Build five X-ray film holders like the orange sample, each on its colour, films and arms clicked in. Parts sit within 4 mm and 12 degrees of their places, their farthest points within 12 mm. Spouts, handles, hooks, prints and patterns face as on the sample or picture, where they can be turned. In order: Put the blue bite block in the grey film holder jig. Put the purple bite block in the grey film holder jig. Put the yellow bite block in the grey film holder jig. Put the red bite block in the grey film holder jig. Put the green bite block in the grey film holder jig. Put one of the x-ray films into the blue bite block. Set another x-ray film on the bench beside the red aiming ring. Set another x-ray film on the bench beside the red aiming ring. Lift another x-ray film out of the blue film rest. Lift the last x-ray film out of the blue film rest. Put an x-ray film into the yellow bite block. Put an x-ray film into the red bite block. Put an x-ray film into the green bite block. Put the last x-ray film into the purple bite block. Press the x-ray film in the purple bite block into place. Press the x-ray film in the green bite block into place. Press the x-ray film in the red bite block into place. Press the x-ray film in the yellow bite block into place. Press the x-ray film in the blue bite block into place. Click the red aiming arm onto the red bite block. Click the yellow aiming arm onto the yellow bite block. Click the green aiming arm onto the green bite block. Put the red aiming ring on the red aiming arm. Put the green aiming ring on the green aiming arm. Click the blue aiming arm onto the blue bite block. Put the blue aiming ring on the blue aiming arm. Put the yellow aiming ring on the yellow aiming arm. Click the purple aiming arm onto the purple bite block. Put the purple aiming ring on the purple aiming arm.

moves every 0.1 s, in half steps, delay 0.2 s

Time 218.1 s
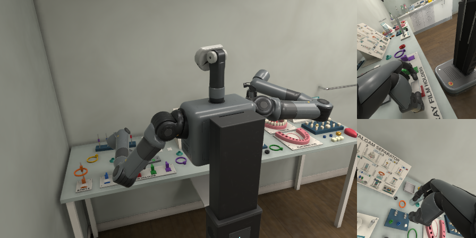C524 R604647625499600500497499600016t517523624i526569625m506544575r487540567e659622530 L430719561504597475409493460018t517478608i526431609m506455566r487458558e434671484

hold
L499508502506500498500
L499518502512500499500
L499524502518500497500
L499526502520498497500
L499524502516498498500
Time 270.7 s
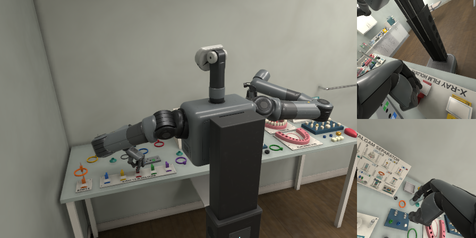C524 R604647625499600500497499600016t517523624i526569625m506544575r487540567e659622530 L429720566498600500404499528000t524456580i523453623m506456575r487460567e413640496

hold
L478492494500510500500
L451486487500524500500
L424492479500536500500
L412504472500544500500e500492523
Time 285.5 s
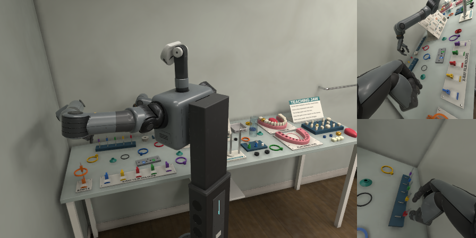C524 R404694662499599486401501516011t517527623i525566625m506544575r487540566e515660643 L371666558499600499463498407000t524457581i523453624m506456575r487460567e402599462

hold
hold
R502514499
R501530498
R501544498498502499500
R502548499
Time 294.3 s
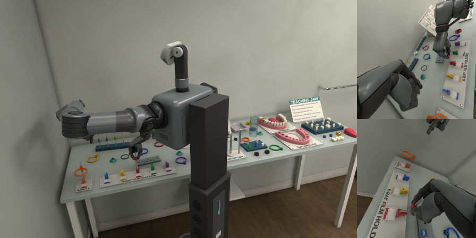C524 R428704576498599487401500511000t517535623i524555624m506545564r486542556e531682617 L371666558499600499463498407000t524457581i523453624m506456575r487460567e402599462

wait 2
R500502500
R500506500
R500510500
R501510498
R501512496
R501514496
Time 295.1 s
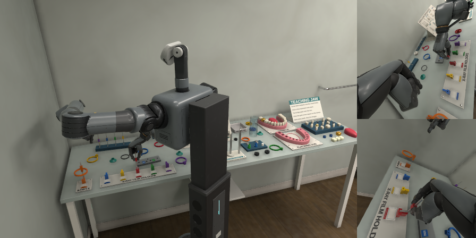C524 R428706576498599487401500511000t517535623i524555624m506545564r486542556e532682617 L371666558499600499463498407000t524457581i523453624m506456575r487460567e402599462

R502516493
R504518493e502500501
R504520491e502500501
R504520493
hold
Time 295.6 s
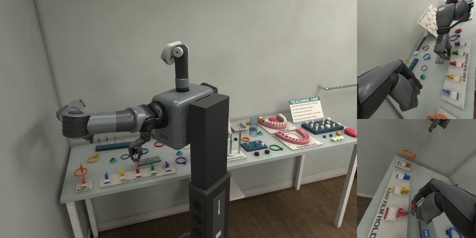C524 R428707576497599487401499511000t516536622i524555624m506545564r486542556e532682617 L371666558499600499463498407000t524457581i523453624m506456575r487460567e402599463

R503512497
R502506501
R501500504
hold
hold
hold
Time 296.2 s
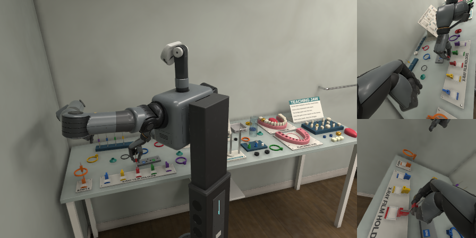C524 R428707576498599487401499511000t517536622i524555624m506545564r486542556e532682617 L371666558499600499463498407000t524457581i523453624m506456575r487460567e402599462

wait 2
Rt505516495i498482492
Rt502505499i500494498
Rt500499500i500501500
hold
Rt500499500i500502500
Rt500498500i500502500
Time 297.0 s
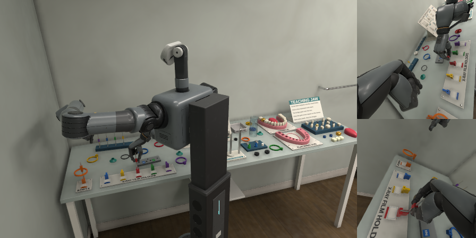C524 R428707576498599487401500511000t516534623i524557625m506545564r486542556e532682617 L371666558499600499463498407000t524457581i523453624m506456575r487460567e402599462

Rt501494500i501506500m500500502r500499502
Rt501493500i501508500m500499505r500499505
Rt501495500i501506500m500498507r500499505
Rt500498501m500499507r500499506
Rm500500506r500499505
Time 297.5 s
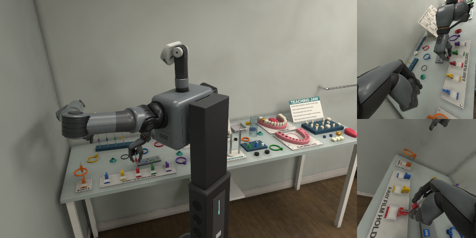C524 R428708576498599487401500511009t517528623i525564625m506544567r487541559e532682617 L371666558499600499463498407000t524457581i523453624m506456575r487460567e402599462

Rr500499505
hold
Rm500500501
Rm500500501
R500494500
R501462502
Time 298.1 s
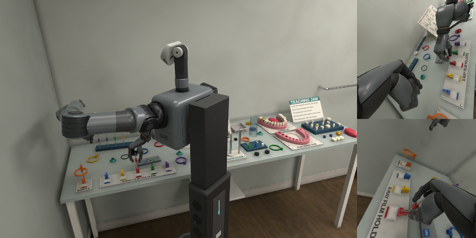C524 R428708576498599487401500511011t517527624i525566625m506544574r487540567e532682617 L371666558499600499463498407000t524457581i523453624m506456575r487460567e402599462

R501432502
R497436505
R493454512
R486464531
R477470554500502500500
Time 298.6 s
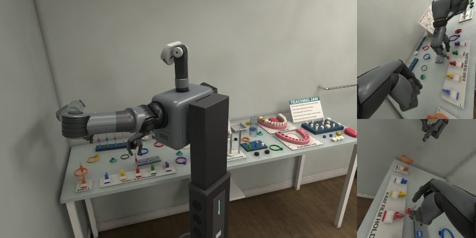C524 R427696577498599487401500511011t517527624i525566625m506544575r487540567e529681618 L371666558499600499463498407000t524457581i523453624m506456575r487460567e402599462

R466482580
R457492599499502498500
R453496608
R452500613
R451502615500502500500
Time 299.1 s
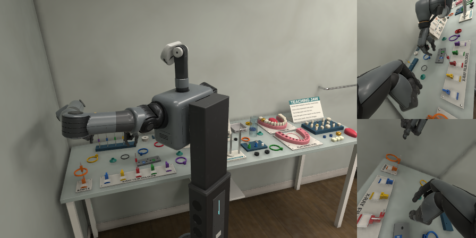C524 R419690596499599487401501512011t517527624i525566625m506544575r487540567e524678624 L371666558499600499463498407000t524457581i523453624m506456575r487460567e402599462

R450500613
R452500613499502502500
R452500613
R450500613500504500500
R452502613
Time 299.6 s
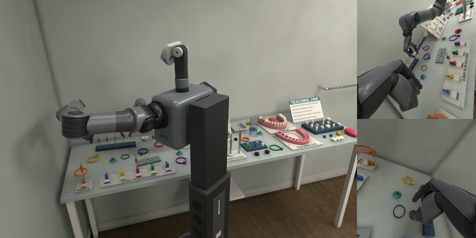C524 R406691627499599486401501513011t517527624i525566625m506544575r487540567e517670633 L371666558499600499463498407000t524457581i523453624m506456575r487460567e402599462

R456506603
R460512590501502502500
R472512564
R485514537
R493512519
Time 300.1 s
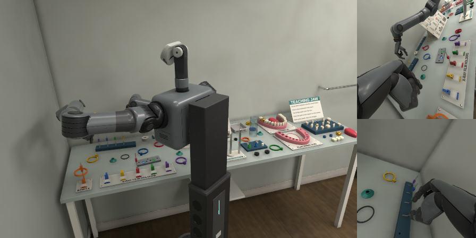C524 R394692655499599485401501515011t517527624i525566625m506544575r487540567e505660640 L371666558499600499463498407000t524457581i523453624m506456575r487460567e402599462

R495508512
R496504507
R497502505
hold
hold
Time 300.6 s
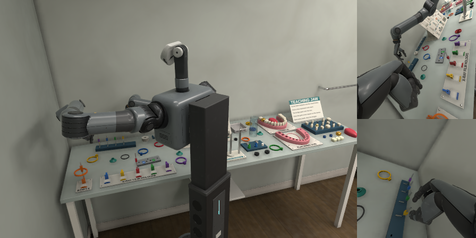C524 R391694660498599485401501515011t517527624i525566625m506544575r487540567e502658640 L371666558499600499463498407000t524457581i523453624m506456575r487460567e402599462

hold
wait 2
R499514498
R499530496499502498500
R499542496
R499546498
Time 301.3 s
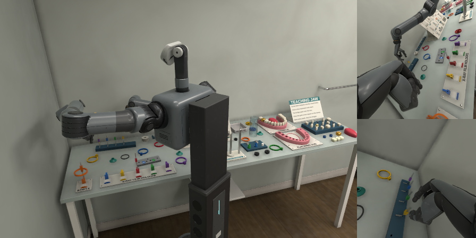C524 R391697660499599485401501516011t517527624i525566625m506544575r487540567e502658640 L371666558499600499463498407000t524457581i523453624m506456575r487460567e402599462

R499546498
R500542500
R500532500
R502522499
R500510500
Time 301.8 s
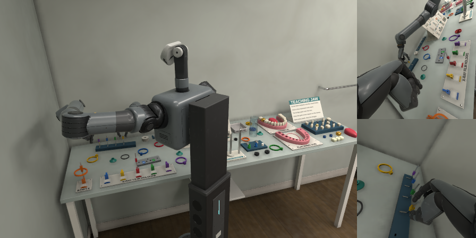C524 R391708659499599485401502516011t517527624i525566625m506544575r487540567e501660637 L371666558499600499463498407000t524457581i523453624m506456575r487460567e402599462

hold
hold
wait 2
R502500499
Rt500503500i500499501
Rt500506500i500496501
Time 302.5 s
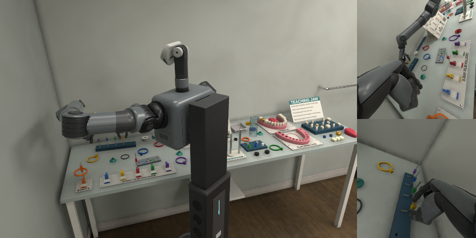C524 R391710659499599485401501516011t517527624i525566625m506544575r487540567e501661636 L371666558499600499463498407000t524457581i523453624m506456575r487460567e402599462

Ri500496500
Rt500505500i499493500
Rt500505500i499493500
Rt500505500
R500500500t500505500i499493500
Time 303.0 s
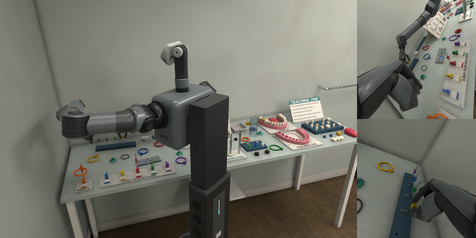C524 R391710659499599485401501516002t517533624i525560625m506544575r487540567e501661636 L371666558499600499463498407000t524457581i523453624m506456575r487460567e402599462

Rt501508497i499490496m500500499r500500499
Rt502517493i498481491m500500497r500500497
Rt504525489i498475486
Rm500500497r500500497
Rt506525490i498476488m500500497r500500497
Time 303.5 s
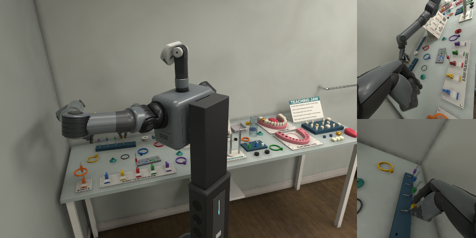C524 R391710659499599485401501516000t515536623i524556625m506544573r487540565e501661636 L371666558499600499463498407000t524457581i523453624m506456575r487460567e402599462

Rm500500497r500500497
Rm500500497r500500497
hold
Rt507524490m500500497r500500497
R500494500
R500488500
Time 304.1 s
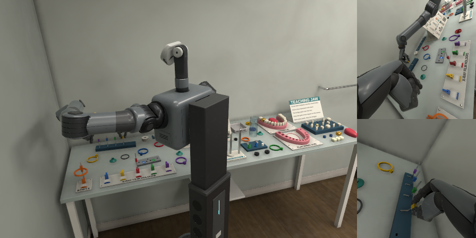C524 R391710659499599485401501516000t514537623i524556625m506544568r487540560e501661636 L371666558499600499463498407000t524457581i523453624m506456575r487460567e402599462

R502478499m500500497r500501499
R503474495
R504472478
R509474456t508523491m500501499r500501499e519508503
R513478428501502498500
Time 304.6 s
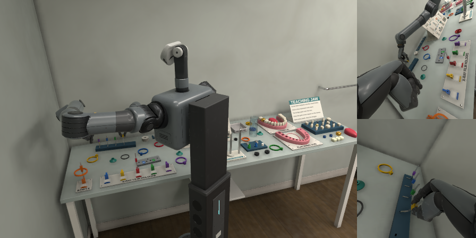C524 R391706659499599485401501516000t514537623i524556625m506544564r487541558e501661637 L371666558499600499463498407000t524457581i523453624m506456575r487460567e402599462

R517484404
R519492387501502496500t509523490r500501499
R521496380
R522498376501500496500
R522498376501500496500
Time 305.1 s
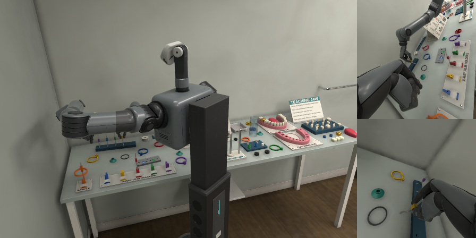C524 R395701638500599486402503518000t514537623i524556625m506545563r487542557e507667634 L371666558499600499463498407000t524457581i523453624m506456575r487460567e402599462

R522498376499502496500
R523498378499502496500
R523496378501502496500
R521496378t510523490i498475487e483504482
R522498382501500496500e474488503
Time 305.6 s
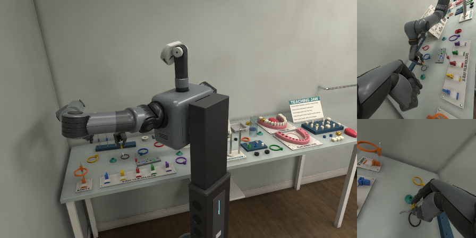C524 R401701604503599487402506519000t514537623i524556625m506545563r486543556e509675623 L371666558499600499463498407000t524457581i523453624m506456575r487460567e402599462

R521498393e466478511
R515498419499500496500e468478511
R511500447e478490502
R506500467e488500493
R504500478e493502489
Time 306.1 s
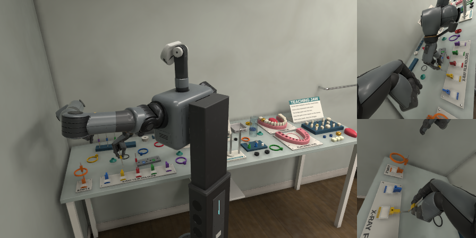C524 R406700574506599488402509520000t515537623i524556625m506545563r486543556e503672622 L371666558499600499463498407000t524457581i523453624m506456575r487460567e402599462

R503498487500502500500e496500493
R502498491
R501500496
hold
hold
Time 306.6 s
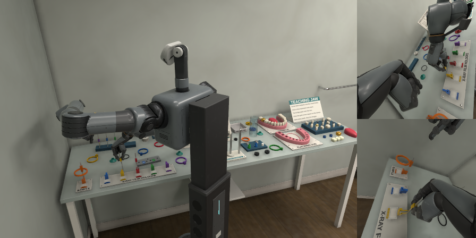C524 R407700568506599487403509521000t516537623i524556625m506545563r486543556e500672620 L371666558499600499463498407000t524457581i523453624m506456575r487460567e402599462

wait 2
R499504504499502504500
R498508507498504507500
R498508507498504509500
R497506505500504508500
R499506504
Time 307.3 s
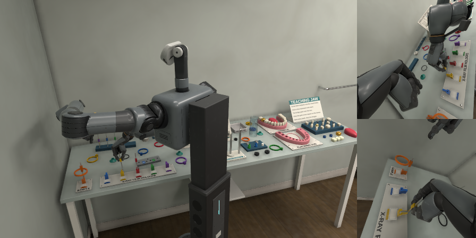C524 R407701569504599487403507523000t516537623i524556625m506545563r486543556e502673620 L371666558499600499463498407000t524457581i523453624m506456575r487460567e402599462

R501504504499502502500
hold
hold
hold
Rt510524491i498474487
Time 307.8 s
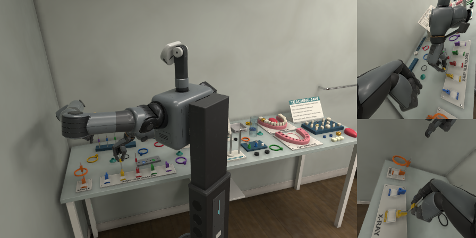C524 R406702570499599486403503525000t516537623i524556625m506545563r486543556e504674621 L371666558499600499463498407000t524457581i523453624m506456575r487460567e402599462

hold
hold
hold
R498502501501498502500
R498504501
